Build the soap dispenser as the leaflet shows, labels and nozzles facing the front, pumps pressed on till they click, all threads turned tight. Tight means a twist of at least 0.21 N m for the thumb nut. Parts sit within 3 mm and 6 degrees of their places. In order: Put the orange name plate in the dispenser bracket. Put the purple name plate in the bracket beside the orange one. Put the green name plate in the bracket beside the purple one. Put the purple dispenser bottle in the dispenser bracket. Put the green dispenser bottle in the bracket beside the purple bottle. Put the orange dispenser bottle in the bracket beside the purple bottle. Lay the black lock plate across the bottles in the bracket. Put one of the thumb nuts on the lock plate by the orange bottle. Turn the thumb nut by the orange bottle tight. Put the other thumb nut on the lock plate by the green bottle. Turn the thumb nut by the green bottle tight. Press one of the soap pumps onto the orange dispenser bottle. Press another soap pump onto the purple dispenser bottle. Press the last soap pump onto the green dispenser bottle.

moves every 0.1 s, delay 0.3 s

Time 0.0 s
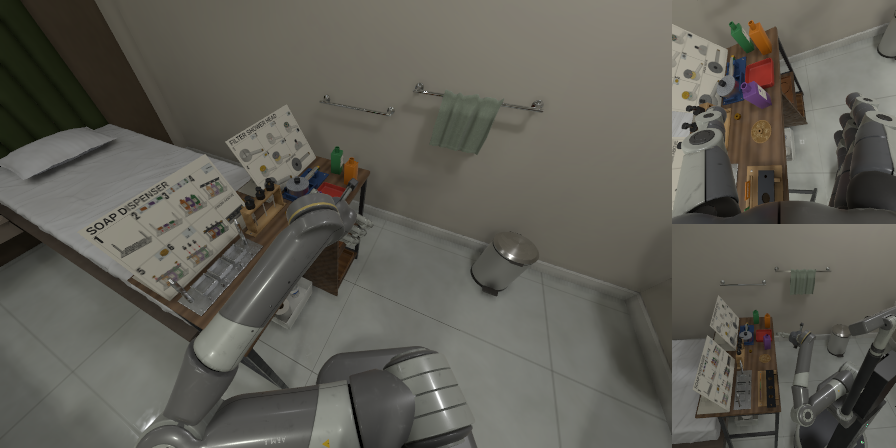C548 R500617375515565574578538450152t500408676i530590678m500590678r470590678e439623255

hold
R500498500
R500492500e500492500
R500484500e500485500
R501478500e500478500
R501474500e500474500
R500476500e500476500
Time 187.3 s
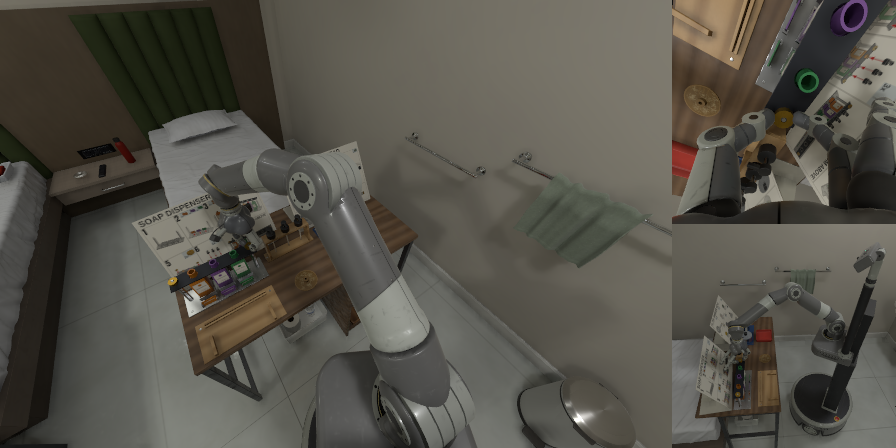C548 R418667385499600501417499556022t500476675i530615665m500521677r470617663e493559332

R502500500500548501500t500512496i500502499m500481493r500495503
R502499500500530501500t500504499m500493498r500502499
R502498500500507500500t500499500i500502499m500501500r500505497
R501498500500480499500t500498500m500502500r500505497
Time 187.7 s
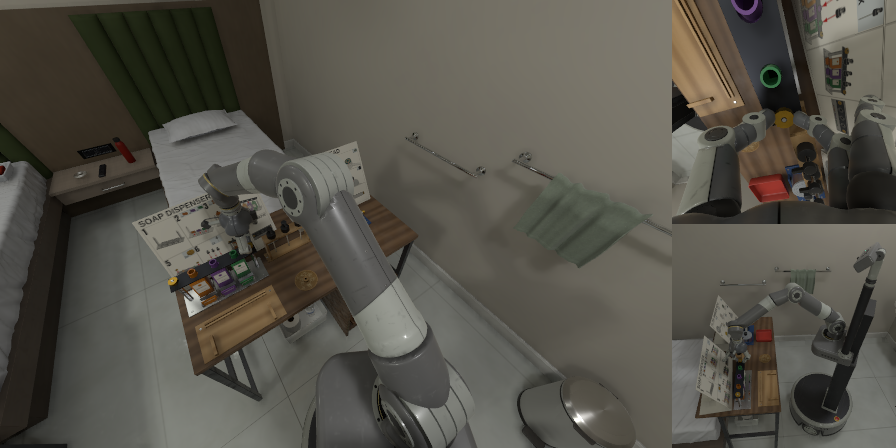C548 R418667385500600500482500598022t500476675i530605672m500522677r470607670e489558329

R501498500500458499500t500497500m500502500
R500499500500449500500
R499500500500448500500i500503498m500502500r500502498
R500500499500448500500t500498500i500509494m500502500r500508494
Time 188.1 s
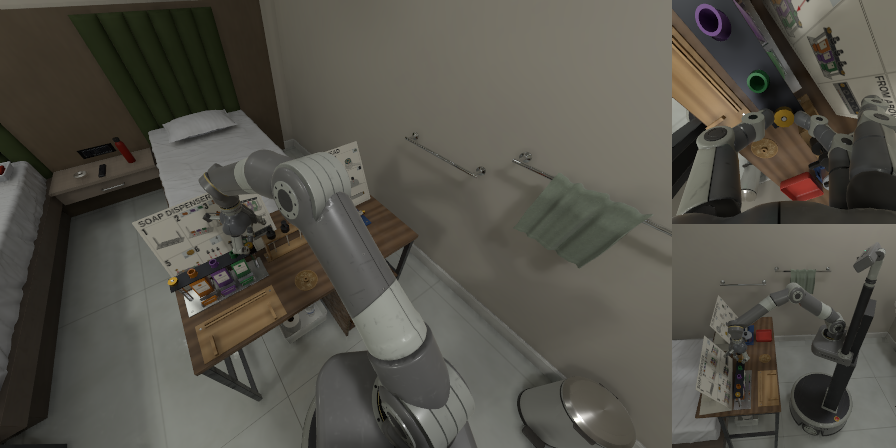C548 R418667385500600501496499600026t500474675i530606671m500524678r470610669e489558328

R500499499500448500500t500503501i500519485m500497501r500514489
R500500500500449500500t500502500m500496499r500511491e509505511
R500501500501453500500t500508498i500509492m500486496r500501499
R500502500501471500500t500501500i500507494m500498500r500502498
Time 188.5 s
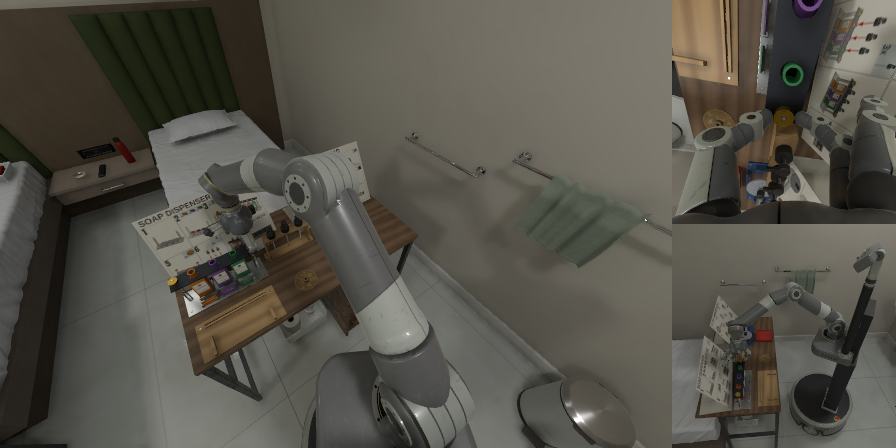C548 R418667385499600500426499567030t500472675i530607671m500526678r470613666e493559332

R500502499500493499500t500508498i500503497m500488497r500498501
R500502500499520499500t500515495i500499500m500478492r500493505
R500502500499542500500t500519493i500493505m500471488
R501501500500551501500t500517494i500492506m500475490r500492506
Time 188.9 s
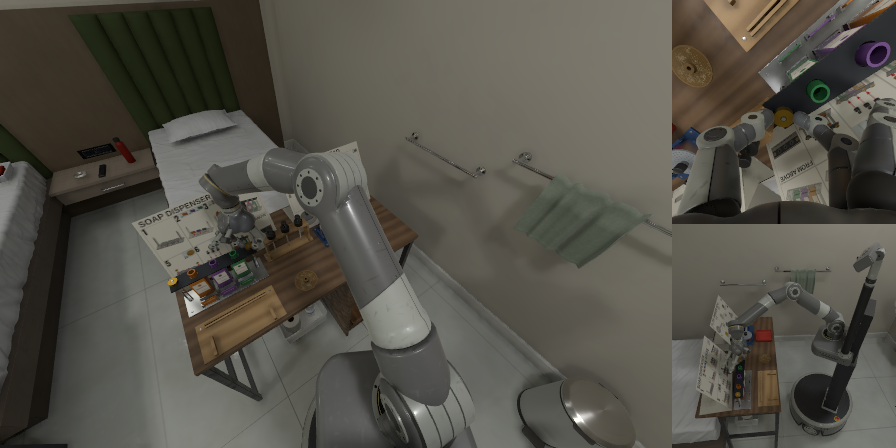C548 R418667384499600501400499509025t500474675i530619662m500522677r470621660e496560335

R501501500500552500500t500515495i500492506m500477491r500492505
R501501500500552500500t500513495i500492505m500479492r500492505
R501501500500552500500t500512496i500492505m500480493r500492505e494497493
R502500500500552500500t500511496i500492505m500482493r500493504
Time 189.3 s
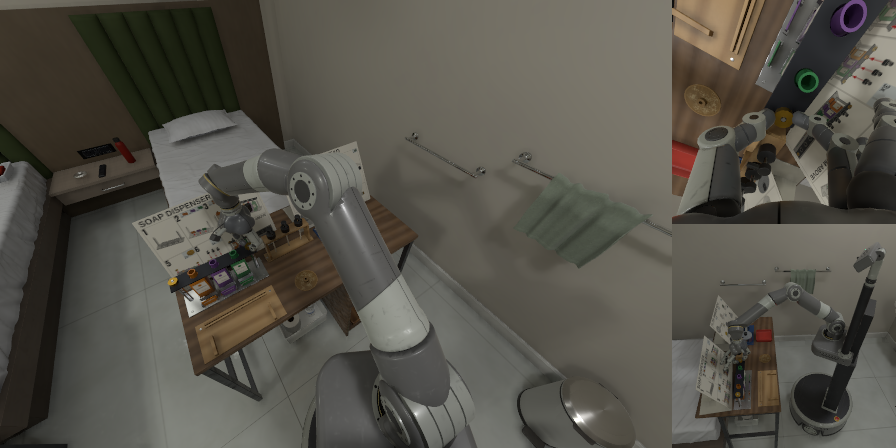C548 R418667385499600501417499556022t500476675i530616664m500521677r470615664e493559333

R502501500499548500500t500508497i500495503m500486495
R501500500500530500500t500503499i500501499m500495498r500501499
R501499500500508500500t500499500i500505497m500501500r500505497
R501498500500480500500t500498500m500502500
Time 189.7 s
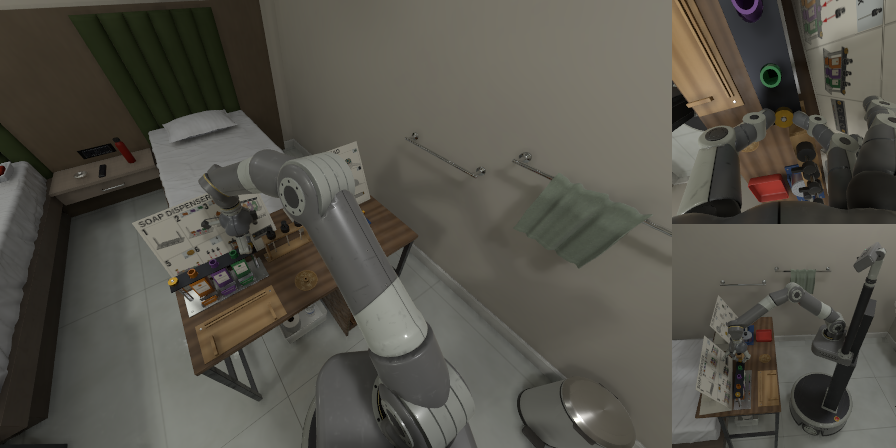C548 R418667385500600501491499600022t500476675i530605671m500521677r470604671e489558328

R500498500500458500500t500497500m500502500
R500499500500450500500t500497500m500502500
R500500500500449500500m500502500
R500500499500448500500i500504497m500502500r500505497
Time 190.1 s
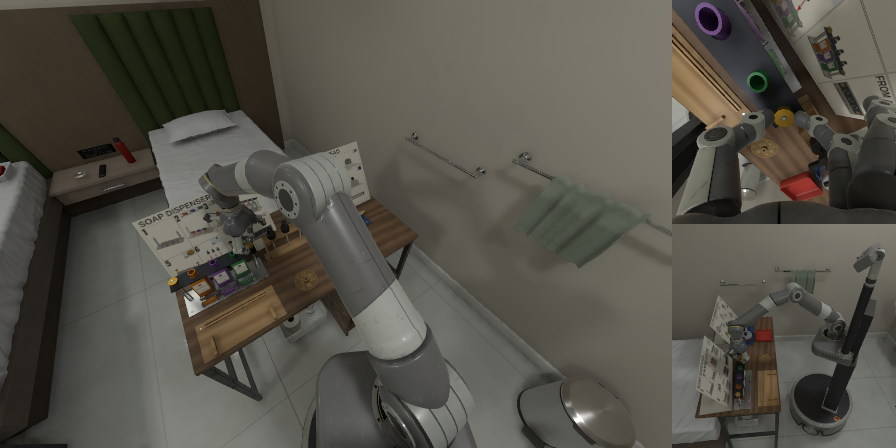C548 R418667385500600500495499600026t500474675i530609669m500524678r470607669e489558328

R500499499500449500500t500503500i500515488m500496500r500516488
R500500500500449500500
R500501500501452500500t500504500r500511492
R500502500501470500500t500502500i500504497m500497499r500504498
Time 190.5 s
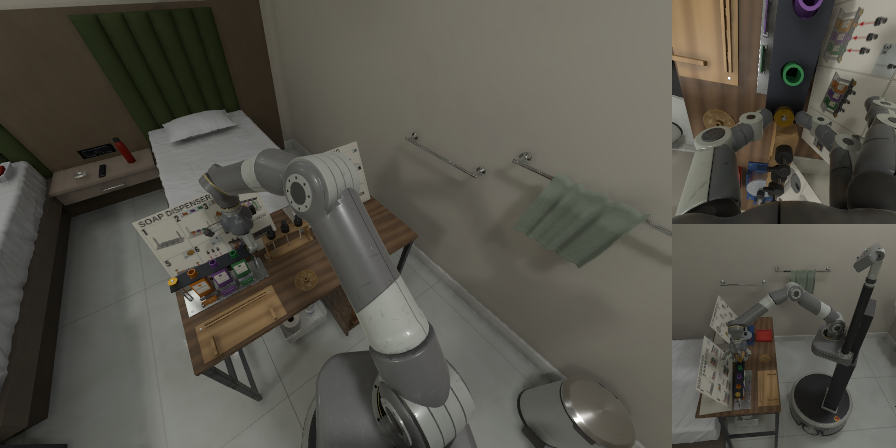C548 R418667385499600500420499560031t500472675i530611667m500526678r470611667e494559333

R500502499500493499500t500508497i500499502m500487495r500497503
R500501500499521500500t500514495i500495504m500476490r500493506
R500501500500542500500t500515494i500493506m500476490r500490508e496499496
R501500500500550500500t500515495i500492506r500493506
